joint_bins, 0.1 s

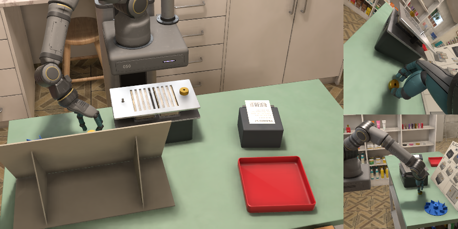R joints 59 51 28 85 18 55 -111, 465 -199 811, 0 0 -100, 51 86 0, 26, tips 11 20 104, 20 58 105, 4 59 105. Torso joints 511. Base. Camera 1562 -179 1748, -75 16 -64, 21 98 0

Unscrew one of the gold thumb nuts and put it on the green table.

132 106 129 149 144 108 149 150 128 124 128 128 133 128 129 132 128 128 128 128 128
